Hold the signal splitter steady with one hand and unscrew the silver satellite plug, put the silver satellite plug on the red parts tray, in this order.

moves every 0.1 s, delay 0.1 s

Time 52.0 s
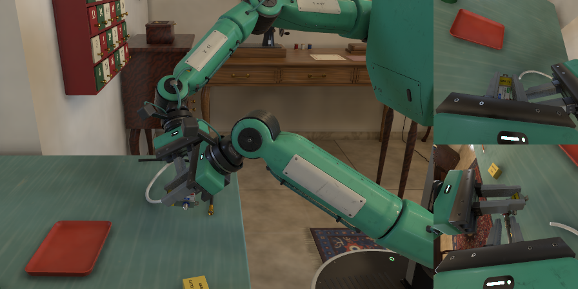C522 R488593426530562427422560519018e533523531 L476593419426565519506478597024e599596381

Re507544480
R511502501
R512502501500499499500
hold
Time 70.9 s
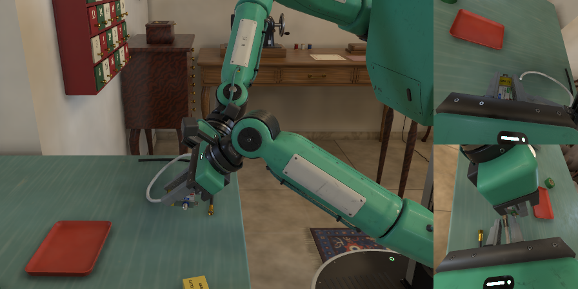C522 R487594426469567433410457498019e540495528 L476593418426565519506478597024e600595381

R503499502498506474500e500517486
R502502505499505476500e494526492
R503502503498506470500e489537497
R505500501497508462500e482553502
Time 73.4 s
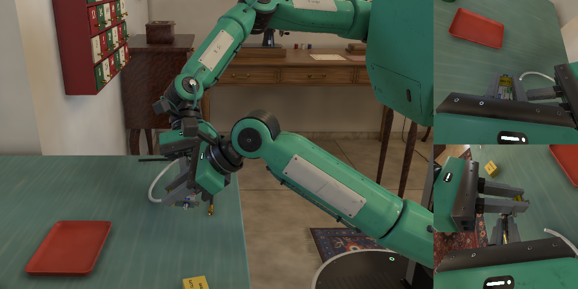C522 R488594425502573432401513511011e533509536 L476593419427565520506478597024e599595380

R499499501504489547500
R499498501503491538500
R501497501502494525500
R501497501501497516500e503509486 L501500500
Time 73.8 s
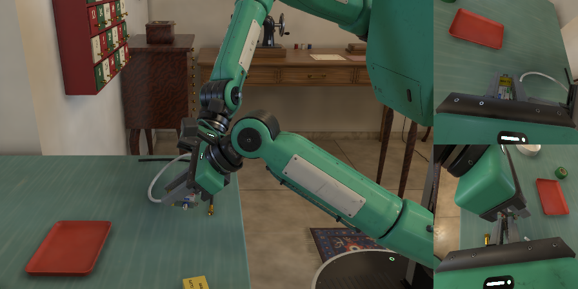C522 R487594425468567433411455497011e543493523 L476593419426565519506478597024e599596381

R501498501501498513500e494517498
R500498501501498512500
R500499502501497512500e492519500
R501498502501497513500e492519500
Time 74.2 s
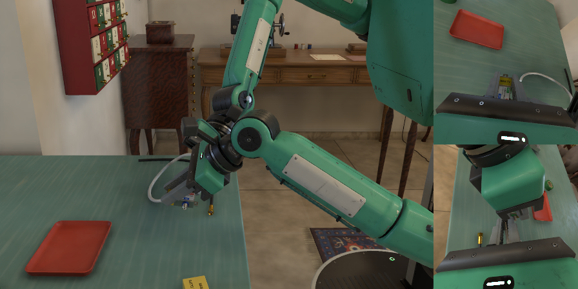C522 R487594425459561432421439493011e544493521 L475593419426565519506478597024e599595381

R501498502501497515500e492520500
R500497501501495527500e489527502 L502501500
R499497501502492539500e481540509
R499497502503491546500e474554518
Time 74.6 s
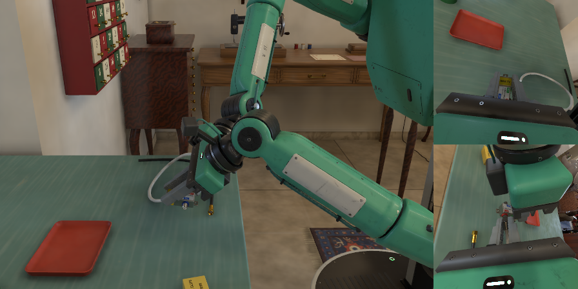C522 R487594425446547430446417486011e542498522 L476593418426565519506478597024e599595381

R499497502503491546500e473563524
R500498502503493538500e479559522
R501498502502495528500e485551518
R501498502501497515500
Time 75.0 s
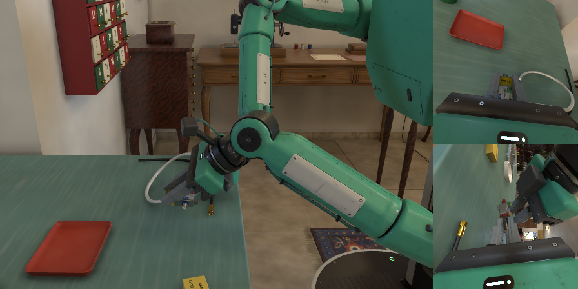C522 R486593425437514424503402479011e533517531 L475593419426565519505478597024e599595381

hold
hold
hold
hold
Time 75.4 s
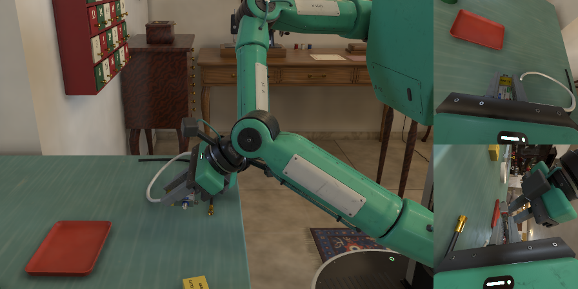C522 R486592425437510423512403478011e533518532 L475593418426565519505478597024e600595381

R501499502e498514502
R501499504e496517507
R501499505e495519510
R503499505e495519509
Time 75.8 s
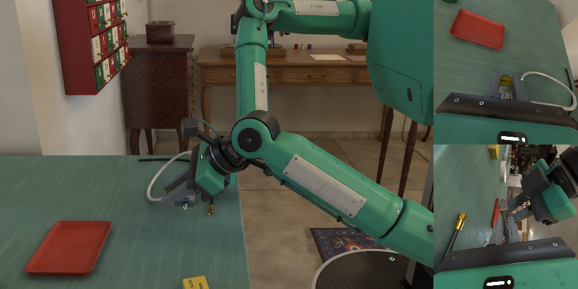C522 R486592427437509423512403478011e532520535 L476593418426565519506478597024e600595381

hold
hold
hold
hold
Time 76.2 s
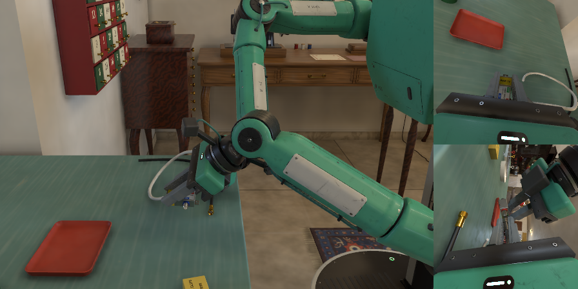C522 R486592427437509423512403478011e531521537 L476593418426565519506478597024e600595381

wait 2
R501499502
hold
R501499502
hold
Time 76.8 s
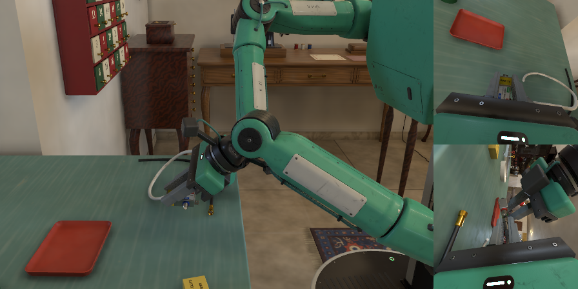C522 R486592428437510423512403478011e531520537 L476593418426565519506478597024e600595381

hold
hold
Re498518504
Re494532516
R502500501e493542524
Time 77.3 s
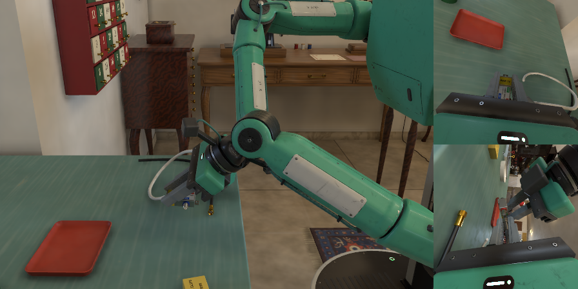C522 R486592427437510423512403478011e530524541 L476594418426565519506478597024e599596381

Re494546525
Re498549524
R503501500e501551522
Re504545517
